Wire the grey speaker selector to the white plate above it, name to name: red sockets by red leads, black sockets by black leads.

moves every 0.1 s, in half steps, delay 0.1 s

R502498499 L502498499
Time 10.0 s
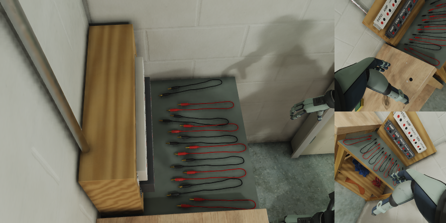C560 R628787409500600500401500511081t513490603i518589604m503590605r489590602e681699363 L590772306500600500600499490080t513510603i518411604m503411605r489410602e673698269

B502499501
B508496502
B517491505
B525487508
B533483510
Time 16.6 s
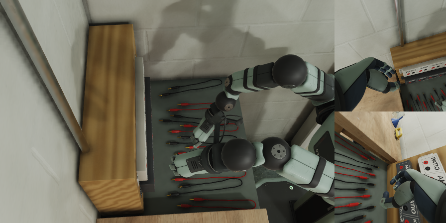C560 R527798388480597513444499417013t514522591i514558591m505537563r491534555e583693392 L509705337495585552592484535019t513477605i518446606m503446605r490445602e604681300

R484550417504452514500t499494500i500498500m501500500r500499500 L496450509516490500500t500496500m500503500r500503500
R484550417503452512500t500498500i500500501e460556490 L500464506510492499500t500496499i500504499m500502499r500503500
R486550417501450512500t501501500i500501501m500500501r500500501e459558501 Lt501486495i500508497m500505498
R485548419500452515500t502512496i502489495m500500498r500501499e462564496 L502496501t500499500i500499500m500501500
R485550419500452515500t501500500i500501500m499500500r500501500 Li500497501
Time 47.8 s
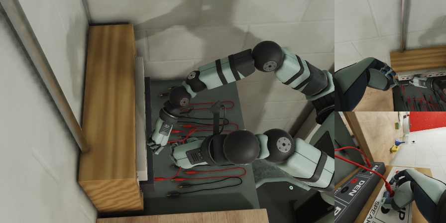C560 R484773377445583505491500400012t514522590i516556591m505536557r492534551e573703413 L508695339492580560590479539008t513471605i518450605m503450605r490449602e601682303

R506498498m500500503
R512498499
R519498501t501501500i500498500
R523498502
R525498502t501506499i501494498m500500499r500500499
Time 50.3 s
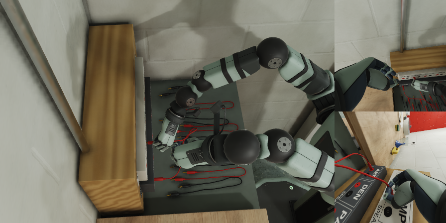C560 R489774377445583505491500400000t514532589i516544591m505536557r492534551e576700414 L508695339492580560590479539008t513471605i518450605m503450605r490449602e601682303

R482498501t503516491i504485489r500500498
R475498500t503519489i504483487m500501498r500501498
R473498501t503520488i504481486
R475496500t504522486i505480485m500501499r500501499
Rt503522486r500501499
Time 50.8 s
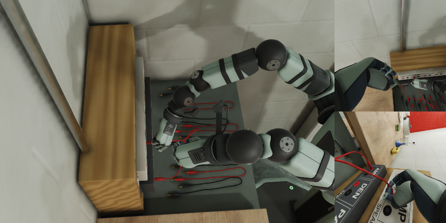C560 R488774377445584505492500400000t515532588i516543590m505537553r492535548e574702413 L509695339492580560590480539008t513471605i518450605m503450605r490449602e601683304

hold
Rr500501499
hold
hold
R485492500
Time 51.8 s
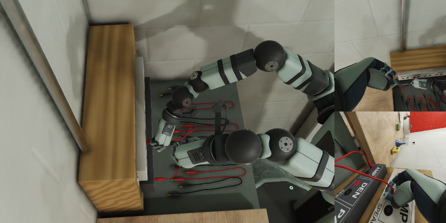C560 R487775377445583505492500400000t516533588i517542589m505537553r492536547e573703413 L509695339492580560590480539008t513471605i518450605m503450605r490449602e601683304

hold
Rt502521487i504483487
R492496500t501514493i502490493m500500502r500499502
R498498501t499501500i499504500m500500505r500499504
R500498500t498491503i498513503m500499509r500498508
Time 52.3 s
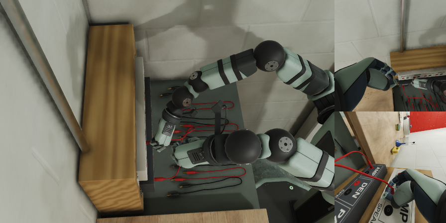C560 R487775377445583505492500400000t516533588i517542589m505537553r492536547e573703413 L509695339492580560590479539008t513471605i518450605m503450605r490449602e601683304

R501496498t499490503i498513503
R506492498t498489503i498513503
R512488499t499496501i499505501
R522480498i500501500
R536476497t500503499i500497499
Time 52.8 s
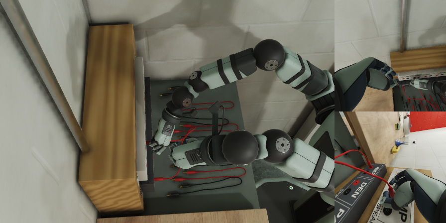C560 R487774377445583505491500400012t514522591i514558592m505536562r492534555e574701413 L508695339492580560590479539008t513471605i518450605m503450605r490449602e601682303

R561484494500500492500t501506499i501494499
R580492489500500484500i501495500
R593496485499500480500t500503500i500495500
R600502486498500478500i500495500
R599518482498498478500e529476507
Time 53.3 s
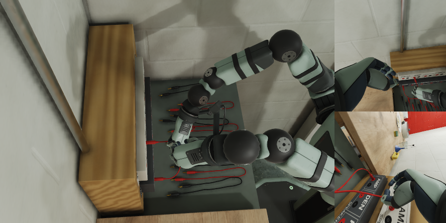C560 R505770375453588504491500400004t515528590i515552592m505536562r492534555e584690413 L508695339492580560590479539008t513471605i518450605m503450605r490449602e601682303

R589536478499496480500t500501500
R575556478499494488500t500503500
R561574473499490496500t500504500i500499500
R548584471500488500500t501502498i501496498
R540590471501488502500t501509495i502490495m500500498r500500498
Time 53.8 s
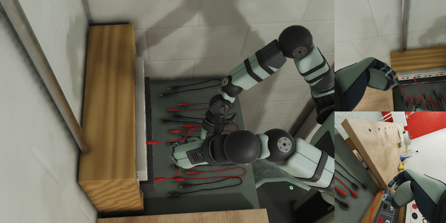C560 R527783369465594501496500400000t514530591i515548592m505536562r492534555e587688412 L508695339492580560590479539008t513471605i518450605m503450605r490449602e601682303

R530594473499488504500t500501499i500499499m500500501r500500501
R522594473498486507500t500506498i500496498m500500499r500500499
R512596474498486509500t500498502i499504503m500500501r500500501
R506598476496486509500t500498502
R502598475496484509500
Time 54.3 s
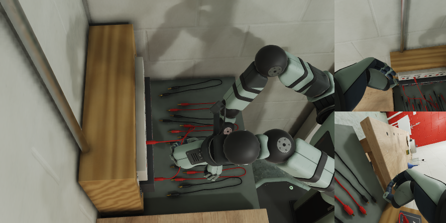C560 R534809361461592496508500400000t515534589i516544590m505536561r492534555e573703407 L508695339492580560590479539008t513471605i518450605m503450605r490449602e601682303

R494594477496486509500t500497500i500503500
R472584479496488509500t500495500i499506500
R445568481495490512500t500492501i499508500
R424542487495492512500t500493500
R415520494495494512500
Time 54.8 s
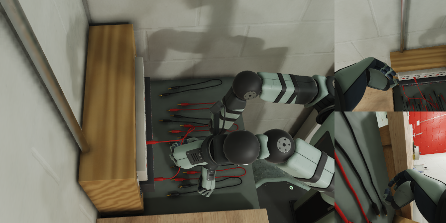C560 R527834355454588487521497402004t515528590i515552592m505536562r492534555e561729404 L508695339492580560590479539008t513471605i518450605m503450605r490449602e601682303

R424508495495496512500
R437504496496498509500
R452500498498498507500
R469500500497498505500
R485500500
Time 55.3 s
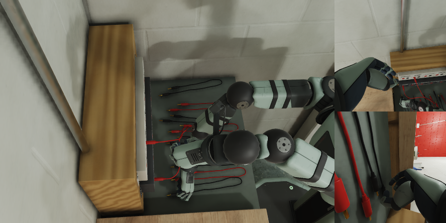C560 R508837353447583482526496404010t515523590i515555592m505536562r492534555e559742404 L508695339492580560590479539008t513471605i518450605m503450605r490449602e601682303

hold
hold
hold
R506506498500504500500
R508514498499508498500
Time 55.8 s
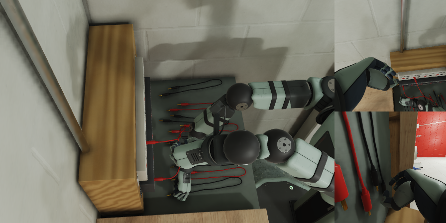C560 R505838353446582481526495404010t515523590i515555592m505536562r492534555e559744405 L508695339492579560590479539008t513471605i518450605m503450605r490449602e601682303

R505516497
R504516499t500501501i500498500
R502510499t500505501i501495500
R502504499t500505500i501495500
Ri500495500
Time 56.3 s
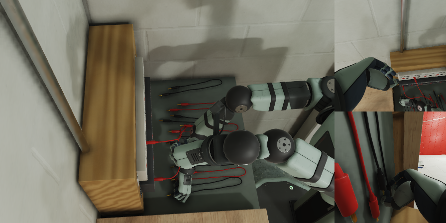C560 R506842353447583483523494403006t514526591i515552592m505536562r492534555e559747404 L508695339492580560590479539008t513471605i518450605m503450605r490449602e601682303

Ri500495500
Rt500497500i500498500
R502502501t501501499i501497498
Rt501505497i501494496m500500498r500500497
Rt502509496i502492495m500500497
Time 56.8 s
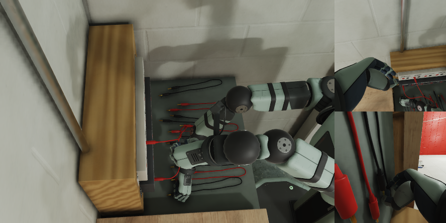C560 R506842352447583483523494403003t514527590i515548591m505536562r492534555e559747404 L508695339492579560590479539008t513471605i518450605m503450605r490449602e601682303

hold
Rt502509496i502491496m500500497r500500498
Ri501491496r500500498
Rm500500497r500500498
R502502501r500500498
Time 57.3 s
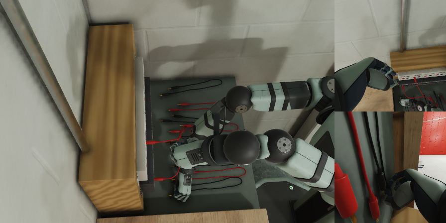C560 R506842352447583483523494403001t515528589i517547591m506536558r492534551e559747404 L508695339492580560590479539008t513471605i518450605m503450605r490449602e601682303

hold
Rm500500498r500501498
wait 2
R506490500t501512494i501489494m500501498r500501499
R515474500i501488493r500501499
R539464498501506498500t502511495i501489494r500501499
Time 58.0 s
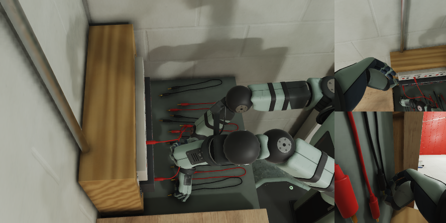C560 R507841353447583483523494403001t515528590i517547591m506537554r492535548e559747404 L508695339492579560590479539008t513471605i518450605m503450605r490449602e601682303

R569466496504516493500t502507498i500493497m500501499e507426494
R592470494507522488500e511424493
R602474496506526484500t502508497i501492496
R595470493506528482500t502510495i502491495
R582458491504528482500t502511494i502490494
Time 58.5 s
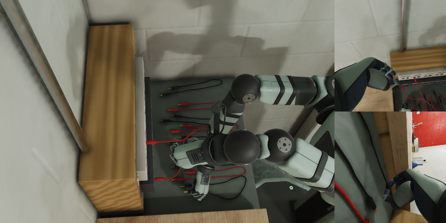C560 R525833352452588494507497400002t515528590i516547592m506538552r492536547e561728403 L508695339492580560590479539008t513471605i518450605m503450605r490449602e601682303

R561448490503530487500t501513494i501489493
R538442488502534491500t502514493i501487492
R517440487500536494500
R507438486500536494500
R498438486500536494500t501510495i501491494
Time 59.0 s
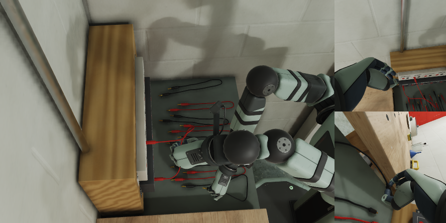C560 R540819350462592509476499403002t515528590i516547592m506538552r492536547e570709396 L508695339492580560590479539008t513471605i518450605m503450605r490449602e601682303

R493438489498536494500t501506497i500494496
R477440498498528501500i501494497
R455446510497518511500
R435460521495506522500
R419476532496498530500
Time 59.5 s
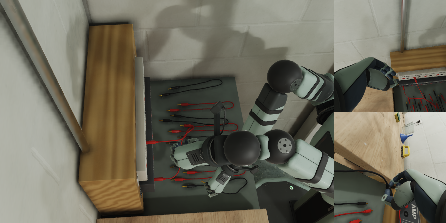C560 R534803349465592517450497413002t515528590i515547592m506538552r492536547e580696391 L508695339492579560590479539008t513471605i518450605m503450605r490449602e601682303

R417490537496490530500
R424496535497484526500
R438498531498478517500
R451500527498470507500
R459502525499464502500
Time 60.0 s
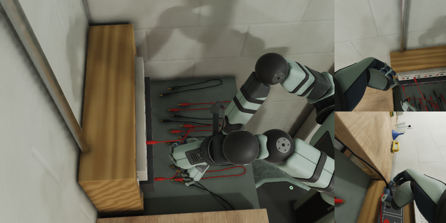C560 R512799357444582509462484409002t515528590i515547592m506538552r492536547e573702402 L508695339492580560590479539008t513471605i518450605m503450605r490449602e601682303

R461504525501464502500
R459508523500466500500t501508497i501493496
R458516521498468501500t501509496i502491495
R469522515498476501500t501508497i502493496
R482526509500484500500t501509496i502491495
